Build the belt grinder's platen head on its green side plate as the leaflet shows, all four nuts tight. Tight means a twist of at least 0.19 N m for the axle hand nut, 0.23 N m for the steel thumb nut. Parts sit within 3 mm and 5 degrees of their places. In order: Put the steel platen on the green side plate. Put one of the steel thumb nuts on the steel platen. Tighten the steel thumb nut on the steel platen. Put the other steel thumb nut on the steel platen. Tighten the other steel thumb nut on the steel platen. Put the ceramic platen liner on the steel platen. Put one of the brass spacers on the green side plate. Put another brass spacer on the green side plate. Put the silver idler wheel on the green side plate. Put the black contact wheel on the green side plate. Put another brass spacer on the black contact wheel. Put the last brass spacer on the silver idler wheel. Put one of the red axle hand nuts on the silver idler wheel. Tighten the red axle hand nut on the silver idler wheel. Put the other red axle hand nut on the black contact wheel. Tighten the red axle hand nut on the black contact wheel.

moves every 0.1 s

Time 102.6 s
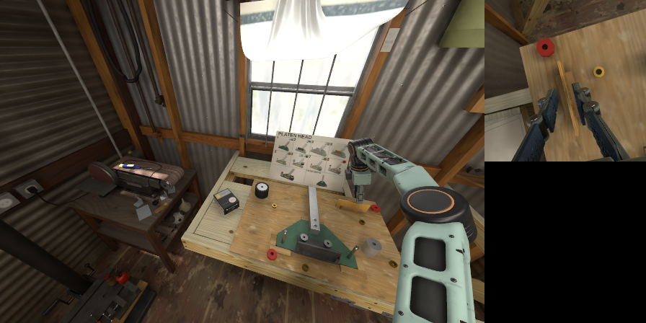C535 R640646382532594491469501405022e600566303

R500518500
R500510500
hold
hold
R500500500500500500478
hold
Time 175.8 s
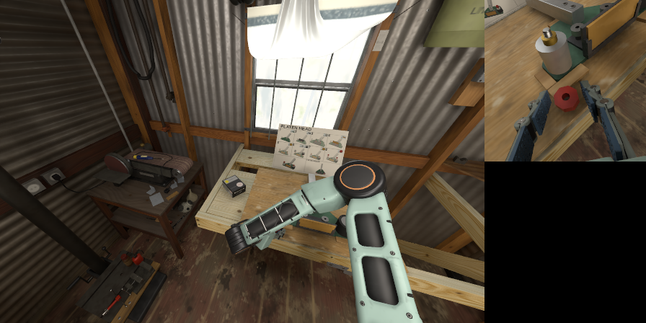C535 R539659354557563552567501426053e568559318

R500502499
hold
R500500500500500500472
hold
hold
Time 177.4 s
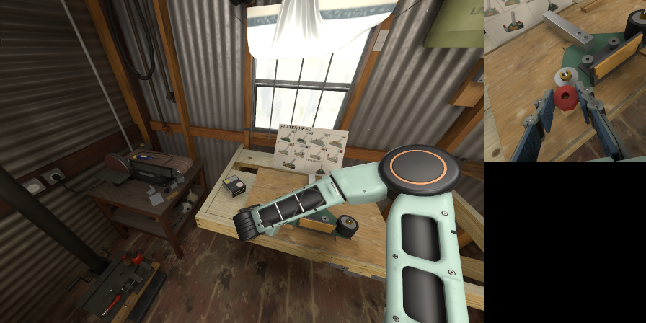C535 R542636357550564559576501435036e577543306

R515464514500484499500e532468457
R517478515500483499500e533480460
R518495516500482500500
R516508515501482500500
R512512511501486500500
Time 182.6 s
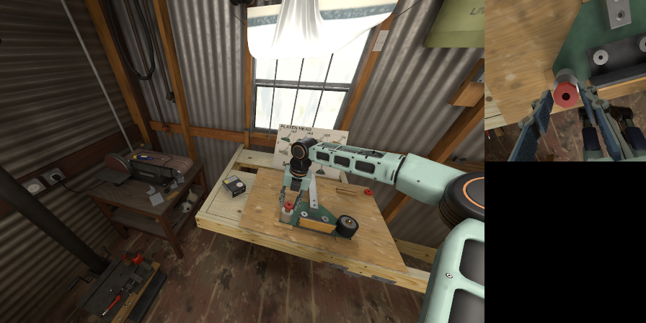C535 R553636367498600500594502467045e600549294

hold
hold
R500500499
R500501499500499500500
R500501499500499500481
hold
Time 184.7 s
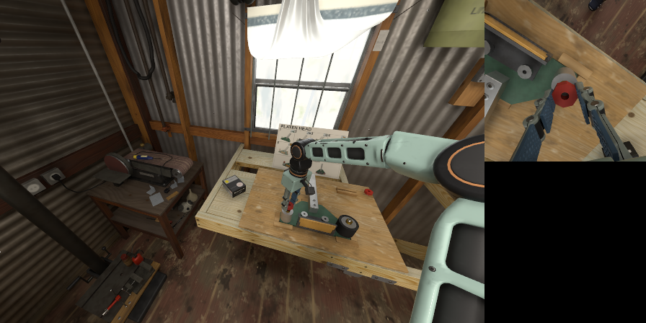C535 R553637367499600501409500459035e583530291

R499498499499553502500e487491499
R499498499499552502500
R499498499499552503500
R498498499499553503500
R498498499499552503500
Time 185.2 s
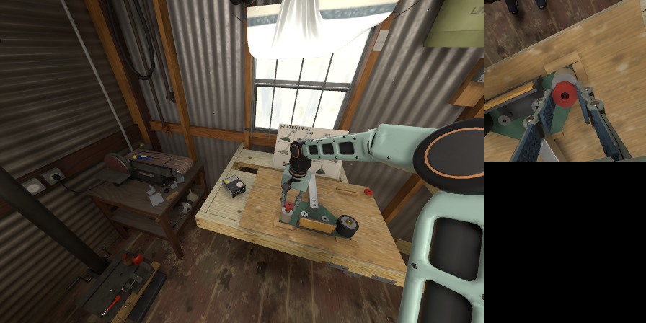C535 R553637367500600500416501555035e574525291

R498498499500551503500e489494498
R497498499500551503500
R497498499500553503500
R497498500501551503500
R496498500501552502500
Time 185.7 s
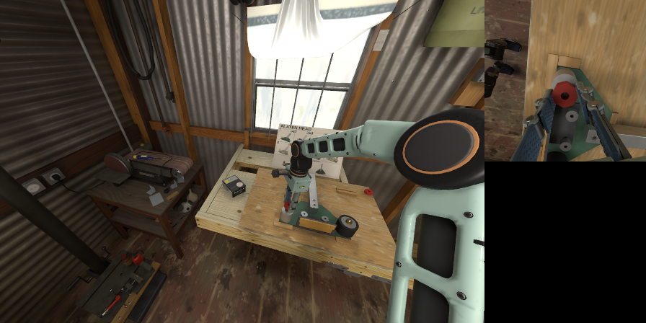C535 R554637366500600499499501600035e565522291

R496498500500553502500e488495498
R496498501500553502500
R496498501501552503500
R496497502501551503500
R496497502500552502500
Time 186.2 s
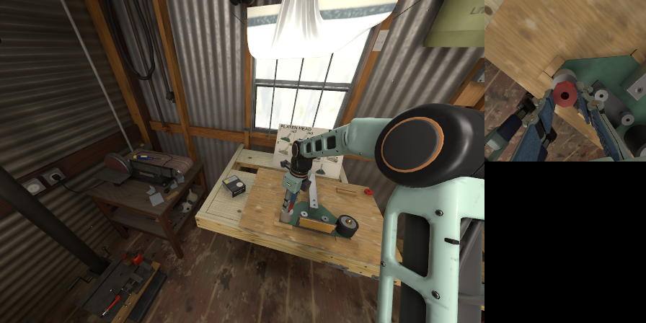C535 R554637366500600500584501555035e558520291

R496497502500549502500
R496497502500530502500
R497497503500509502500
hold
hold
R497497503501497502510
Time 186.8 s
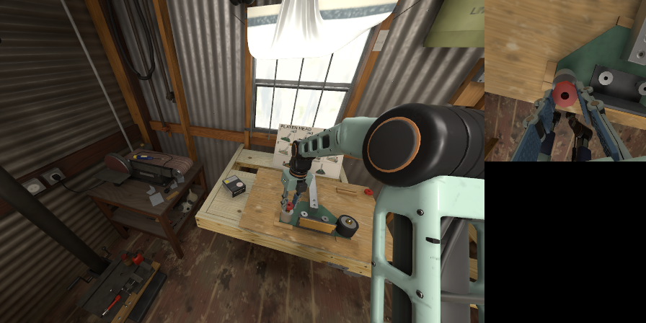C535 R554638366500600499598500520035e553519292

R497497503501490502509
R497498502500472501500
R500501499500455500500
R500501499501446499500
R501501499501445499500
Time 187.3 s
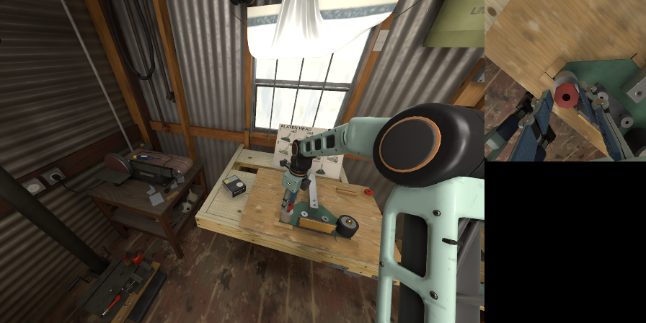C535 R553637367499600500569501572045e557519291

R500501500500446499500
R500500500500446499500e518505500
R500500500501446499500
R501500499501445499500
R500500500501446499500
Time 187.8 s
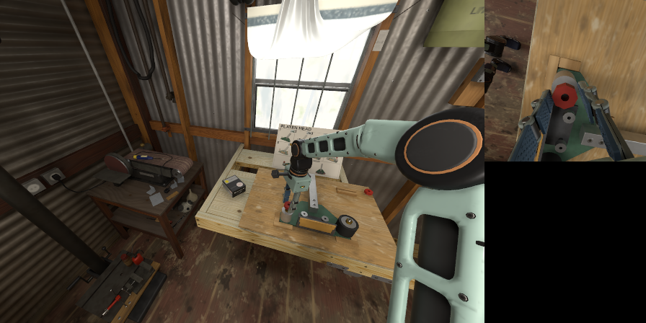C535 R553637367499600500472500596045e566521291

R500500500501446499500e518506501
R500501500500446499500
R501501500500446499500
R500500500501446499500
R500500499501446499500e519509500
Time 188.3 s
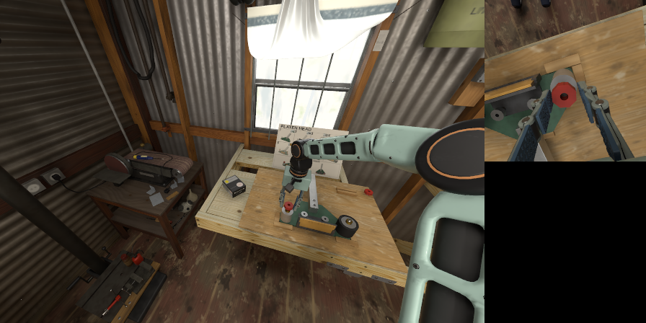C535 R553637367499600500403499525045e575525291

R500500499500446499500
R501501500500446499500
R500501500501447499500
R500500500501445499500e518513501
R500500500500445499500
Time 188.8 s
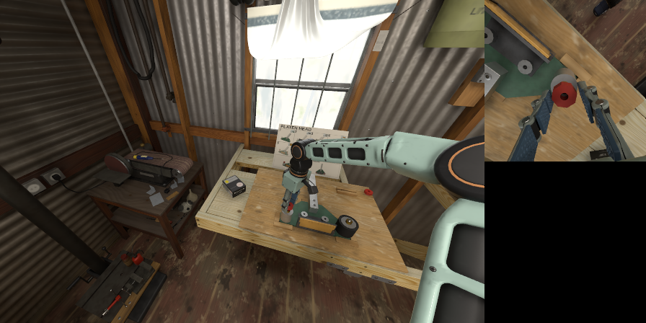C535 R553637367499600500429499430045e585531292

R500501500500445499500
R500501500501446499500
R500500499501446500500e516515501
R500500499500447500500
R501501500500447499500e514517503
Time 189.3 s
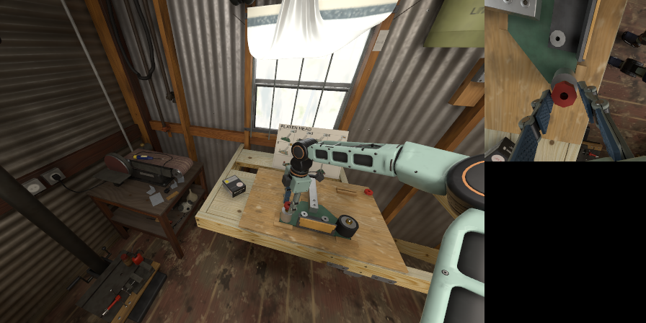C535 R553637367498600500525500403045e593539292

R500500500501446499500
R500500500501446499500
R500500500501445499500e511516502
R500501500501445499500
R500501500500446499500
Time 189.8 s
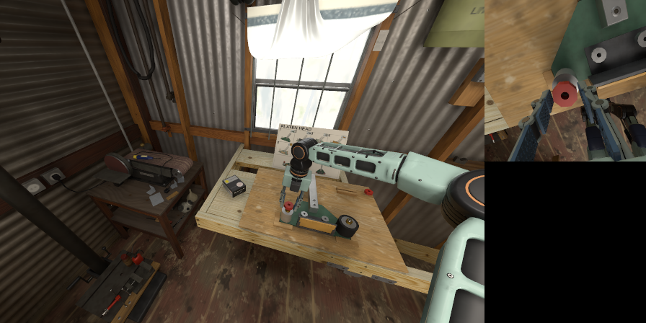C535 R553637367499600500596501471045e599547294

R500500500500449500481e509516503
R500500500500468500500
R500501499500490500500
R499500500500508500500
R499500500500520500500
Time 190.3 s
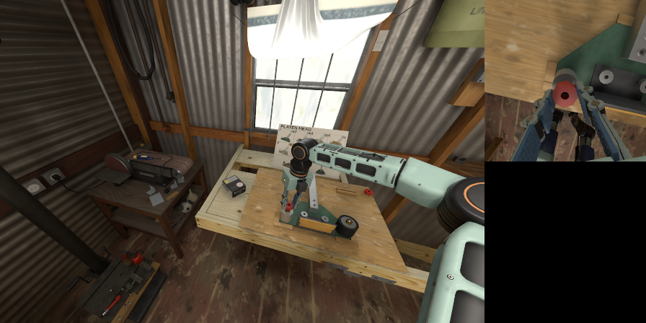C535 R553637367498600500599502515036e601551294

R499500500500535500500e495491498
R499500500500548501500
R499500500499553501500
R500500500499553501500e491486498
R500500500499554501500
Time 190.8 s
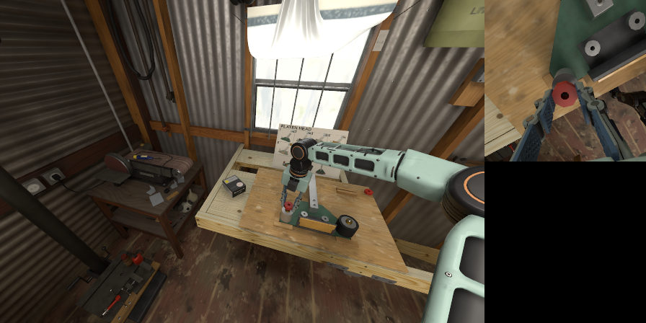C535 R553637367499600500576501435036e597544293

R500500500499553501500
R500500500500554501500e490486497
R500500500499554501500
R500500500499553502500
R500500499499553502500
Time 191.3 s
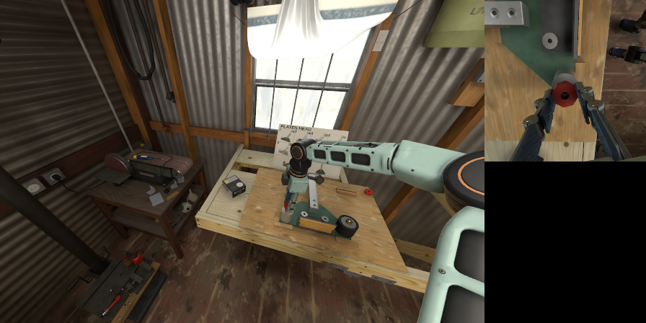C535 R553637367499600500485500401036e590536292

R500499499499554501500e487488498
R500499499499553501500
R500499499499553502500
R500499499499554502500
R499499499499553502500
